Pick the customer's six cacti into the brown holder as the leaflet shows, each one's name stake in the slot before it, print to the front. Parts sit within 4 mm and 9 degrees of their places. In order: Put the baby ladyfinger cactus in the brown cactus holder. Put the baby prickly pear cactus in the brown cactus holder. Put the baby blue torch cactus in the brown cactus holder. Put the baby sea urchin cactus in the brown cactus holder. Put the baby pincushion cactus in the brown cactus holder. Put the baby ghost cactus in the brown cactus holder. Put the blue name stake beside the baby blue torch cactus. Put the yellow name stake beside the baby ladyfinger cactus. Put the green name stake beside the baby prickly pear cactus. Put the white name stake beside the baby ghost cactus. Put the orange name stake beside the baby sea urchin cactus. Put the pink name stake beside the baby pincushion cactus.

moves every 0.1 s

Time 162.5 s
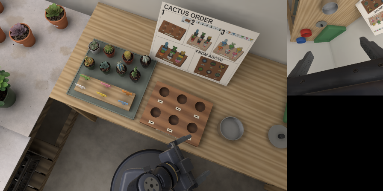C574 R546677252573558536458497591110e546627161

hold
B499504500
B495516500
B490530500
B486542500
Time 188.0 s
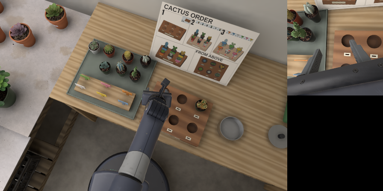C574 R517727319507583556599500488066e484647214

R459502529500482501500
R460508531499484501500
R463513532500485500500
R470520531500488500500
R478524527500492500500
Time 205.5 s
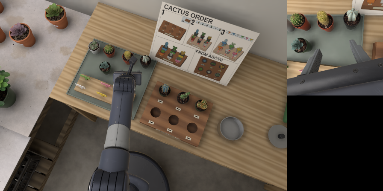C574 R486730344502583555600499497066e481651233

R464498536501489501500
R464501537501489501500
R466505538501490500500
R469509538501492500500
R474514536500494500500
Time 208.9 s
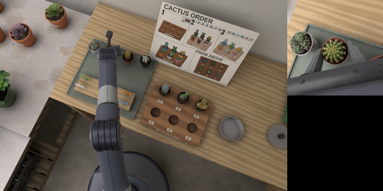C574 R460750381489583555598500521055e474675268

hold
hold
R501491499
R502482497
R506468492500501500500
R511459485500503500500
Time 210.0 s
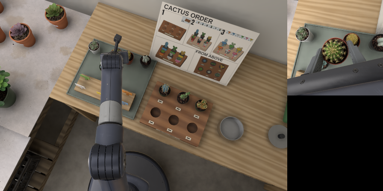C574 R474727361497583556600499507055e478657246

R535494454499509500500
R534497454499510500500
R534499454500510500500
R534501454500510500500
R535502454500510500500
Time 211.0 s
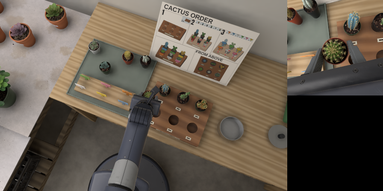C574 R510730312516583554596501471055e480646206

R526522466499507500500
R516522479500505499500
R507518491
R502510498
hold
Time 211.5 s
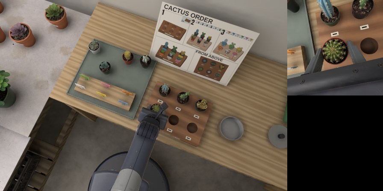C574 R518739302520583553593500464055e480646204

hold
hold
R500500500
hold
R499501501
R499501501
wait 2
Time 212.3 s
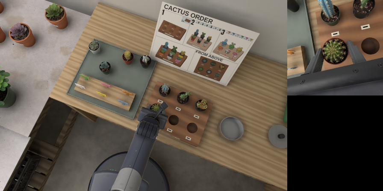C574 R517740302520583552593500464055e480646204

R501502500
R501505500
R501511500
R500515500
R500517500
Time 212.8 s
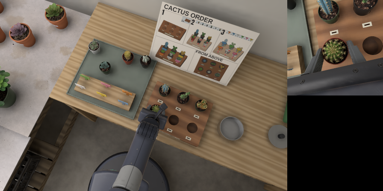C574 R518744302520583553593500464055e481646207

R500516499
R501512499
R501507500
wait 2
R500500499
hold
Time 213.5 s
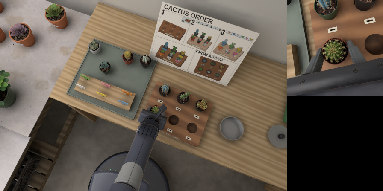C574 R518750302520583553593500464055e483646211

hold
hold
R500500500500500500511
hold
hold
hold
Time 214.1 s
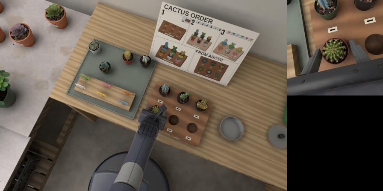C574 R518750302520583553593500464066e483646211

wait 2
R500492500
R499483501
R494471505500499500500
R488462511500497500500
R479461519500495500500
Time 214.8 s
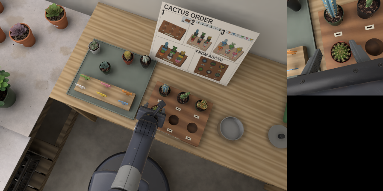C574 R515739305519583553594500466066e480646205

R471467526500493501500
R465477533500492501500
R462486536500492500500
R460494537500491500500
R459498537501491500500
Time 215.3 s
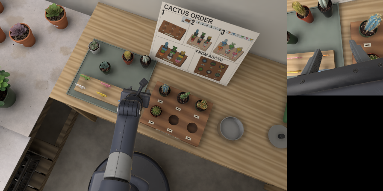C574 R496728323512583555598500480066e480646213

R460502537501491501500
R460505536501491501500
R461507536501491500500
R461507536501491500500
R461508537501491501500
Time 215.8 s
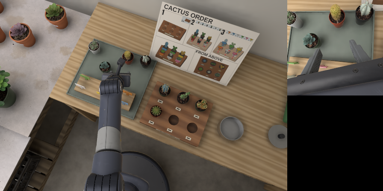C574 R475730343503583556600499496066e477651231

R462508537500491501500
R462508537500491500500
R463508537501492500500
R464508538501492501500
R465508539501492501500
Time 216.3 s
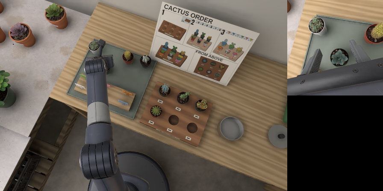C574 R454735364493583556599500512066e471661251

R468508538501494500500
R473508536501495500500
R483506528
R491503518501498501500
R497500508
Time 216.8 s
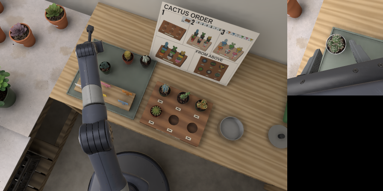C574 R442739382489582556598500520066e466675267

hold
hold
hold
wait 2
R501498498
R501497498
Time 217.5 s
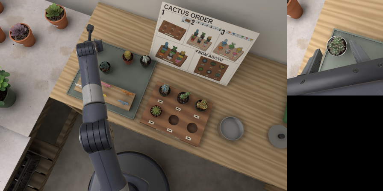C574 R442739382488582556598500520066e466675267

hold
hold
hold
R501503502
R501509505
R500518507500500499500
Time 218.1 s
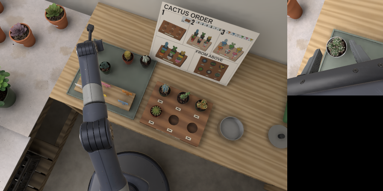C574 R442741383488582556598500520066e465677269

R499523507
R499520505
R500513502
R501506500
hold
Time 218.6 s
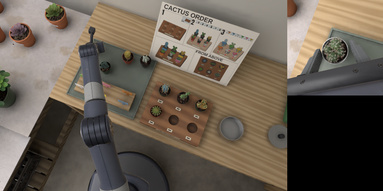C574 R441750386489582556598499520066e465681272

R501499499
hold
R500499499500500500493
hold
R501498499500500500493
hold
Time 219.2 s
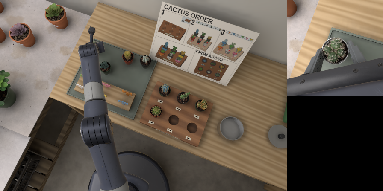C574 R441750386489582556598499520056e465682273

R501499499500500500493
hold
hold
hold
R501491498
R502483497
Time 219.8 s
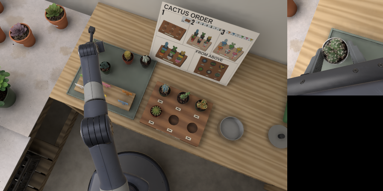C574 R441748386489582556598499520055e465681272

R506470494501501501500
R513462489500503501500
R523461481500505500500
R531467474500507500500
R536474470500508500500
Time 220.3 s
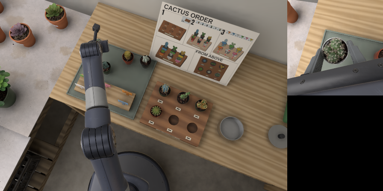C574 R452731377493582557599500511055e469670262

R539478467500509500500
R540484466499510500500
R541487466499510500500
R541490465500509500500
R541491465500509500500
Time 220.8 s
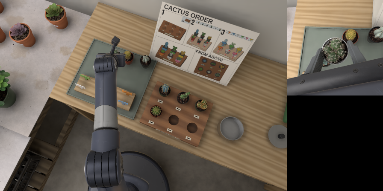C574 R474723358503582557600500494055e476656244

R542493465499510499500
R542495464499510499500
R541496465500510500500
R542496465500510500500
R542496465499510500500
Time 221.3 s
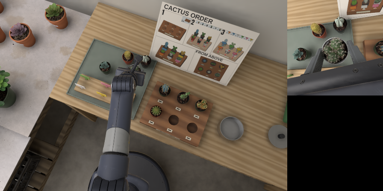C574 R496721339514582555597500476055e481649227

R541496465499510500500
R541497465500510500500
R542497465500510500500
R542497464500510500500
R542497464500510499500
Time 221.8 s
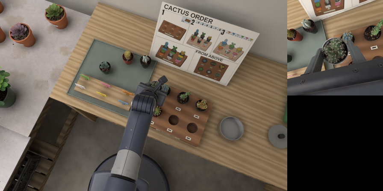C574 R516720321522582552592501460055e482646212

R542498465500510499500
R542500465499510500500
R542503464499510500500
R541504465500510500500
R541507465500510499500
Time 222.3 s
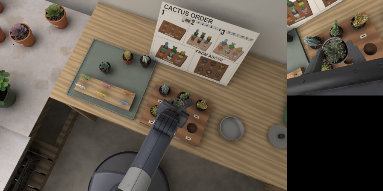C574 R540721300532582547582501442055e480646204

R541510466499510499500
R539516467499509500500
R537522469500509500500
R530530475500507499500
R521535483500505499500
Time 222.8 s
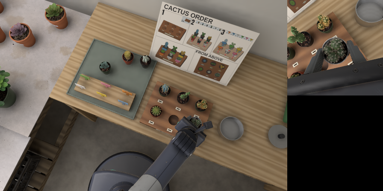C574 R557731285539582542573501431055e482646205

R511530491
R504519497499501500500
R500509500
R500503500
R500500500
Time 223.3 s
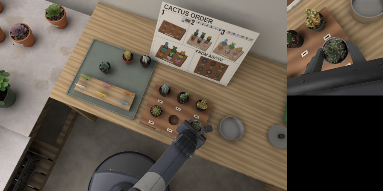C574 R560740282540582540571500429055e486646208

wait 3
R500500500
R499500501
hold
R500500500
hold
hold
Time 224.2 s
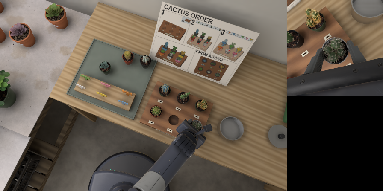C574 R560740283540582540571500429055e486646209

R500502500
R500505501
R500511501
R499515501
R500516500
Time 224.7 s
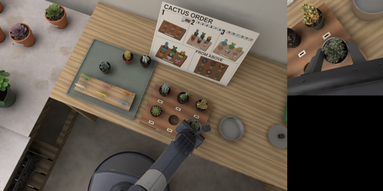C574 R560745283540582540571500429055e488647211

R500515500
R500512499
R500507500
R500503500
hold
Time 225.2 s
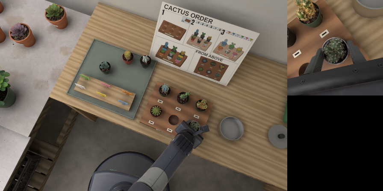C574 R560750283540582540571500429055e491647213

hold
R500500499500500500511
hold
R500500500
hold
hold
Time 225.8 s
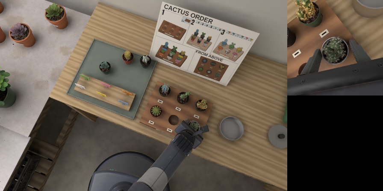C574 R560750283540582540571500429066e491647213

hold
R500492500
R499482501
R495468506500498500500
R490458511500497500500
R482457520500495500500
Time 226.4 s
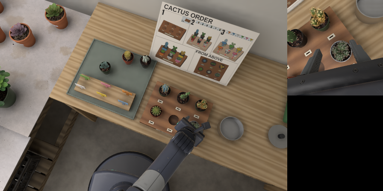C574 R558738286539582541572500431066e485646208

R476462529500492501500
R471472536500490501500
R467479540500490500500
R465486543500489500500
R465491544500489501500
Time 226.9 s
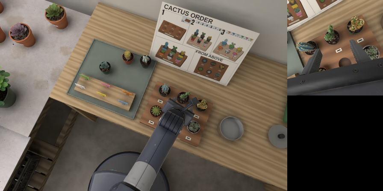C574 R544724303533582546582499443066e483646209

R464497544500489501500
R463500544500488501500
R464502545500488501500
R466504544500489500500
R467506545501489500500
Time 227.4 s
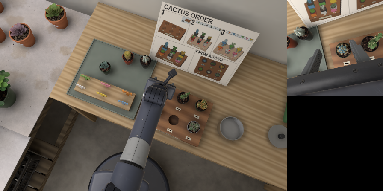C574 R523723330521583551593499463066e486648223

R467509545501489501500
R470513545500490501500
R473517545500491500500
R479523542500492500500
R486527537501494500500
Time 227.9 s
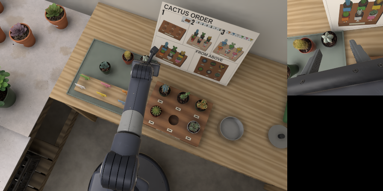C574 R508732355511584553598499480066e487656244

R493524526501497500500
R499517514
R501507505501499501500
hold
R501499499500500500500
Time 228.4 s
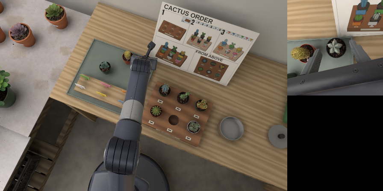C574 R506739363509583555599500484066e488661252

hold
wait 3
R501499498
hold
hold
hold
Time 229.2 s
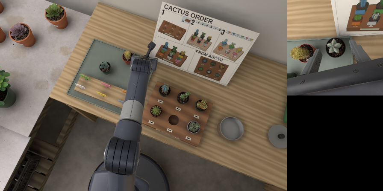C574 R506739363509584554599500483066e488661252

R500504501
R500509504
R500518506
R500523506
R500521504
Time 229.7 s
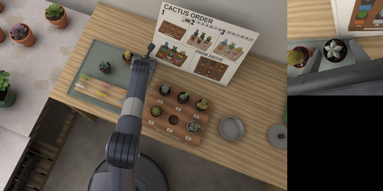C574 R506747365509584554599500483066e488664256

R500513501501500500500
R500506500
hold
hold
hold
R500498499500500500493
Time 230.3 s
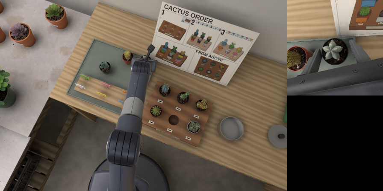C574 R506751366509583555599500483066e488666258

hold
R500499499500500500493
R500499499500500500493
R501499499500500500493
hold
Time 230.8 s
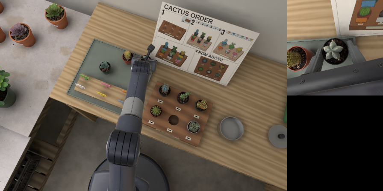C574 R506750366509583554599500483055e488666258

R500499499500500500493
R500499499500500500504
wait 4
R500493499
R500484498
R501470496
R502459494500501500500
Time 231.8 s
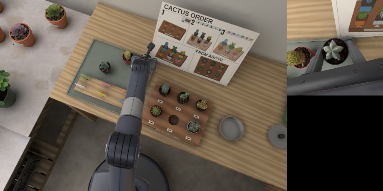C574 R506744365509583554599500483055e488664255

R505453489500502500500
R508453483500503500500
R512457475500504500500
R515463467500505500500
R518471461500506500500
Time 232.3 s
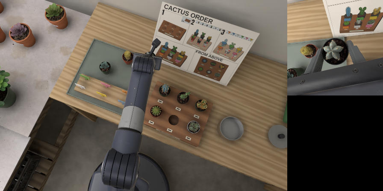C574 R511721355513583554597500477055e487655241

R520479457500507500500
R521487454500507500500
R522493453500507500500
R522497453499508500500
R522501452499508500500
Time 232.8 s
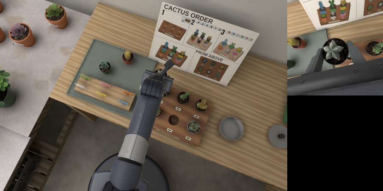C574 R521714333519583552594500466055e485648221

R522505452500508500500
R522508453500508500500
R521511455499508500500
R521516456499507500500
R520524460500507500500
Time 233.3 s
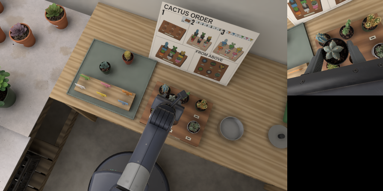C574 R533720305527583549587500451055e480646204

R517531464500506500500
R512536474499504500500
R508537484499503500500
R504531492
R501519497
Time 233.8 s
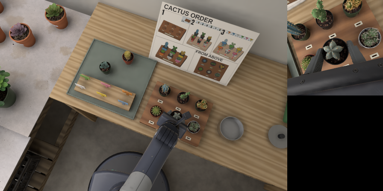C574 R539738293530584546584500445055e481646204

R500509499
hold
hold
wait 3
R500500501
hold
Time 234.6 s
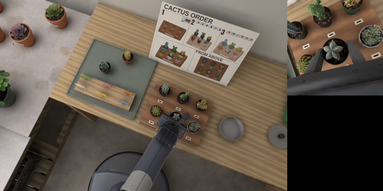C574 R539740292530584546584500445055e482646206

hold
hold
R501502500
R501505500
R500510500
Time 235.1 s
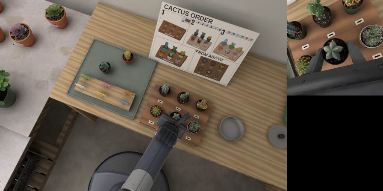C574 R539742293530584546584500445055e482646206

R500514499
R501516500
R500516500
R500512499
R500507499
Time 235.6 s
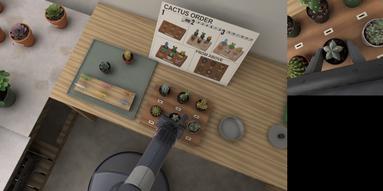C574 R539749293530584546584500445055e485646211

hold
hold
hold
R500500500500500500511
hold
hold
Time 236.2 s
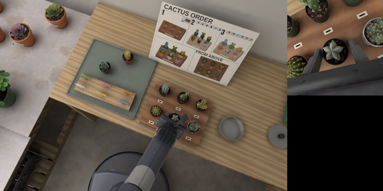C574 R539750293530584546584500445066e486646211

hold
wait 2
R499494497500500500496
R496487495
R489476492
R481469490500499500500
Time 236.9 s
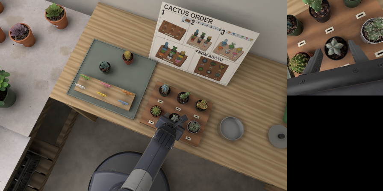C574 R536744291530584546584500445062e482646206

R471467491500498500500
R463472494499497501500
R456479499499497501500
R452487503499496501500
R451496507499496501500
